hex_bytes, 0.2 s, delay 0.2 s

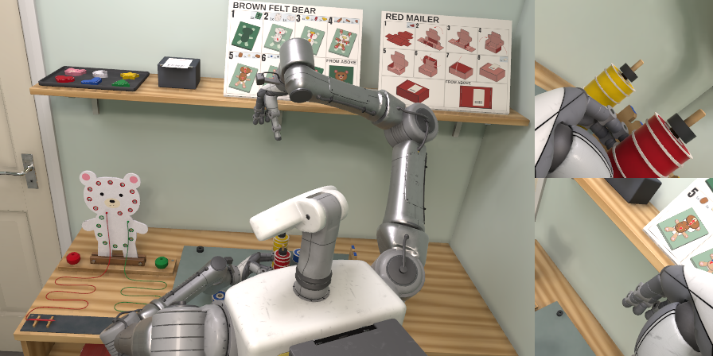R 28 426 1125, 0 100 0, -37 0 93, 104, tips 9 -10 133, 25 112 135, 7 113 135, -11 113 131. L 110 936 1180, 98 7 -16, -17 0 -99, 47, tips 13 -19 134, 26 -81 135, 7 -82 135, -11 -44 65. Base. Camera 1058, 3 46 89, 100 -7 0

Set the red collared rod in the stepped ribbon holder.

8048028008008008000008008008008008008008008008008008008009557FD7D977B6AF819B128008008008008008008008008008007FE7F4800800800
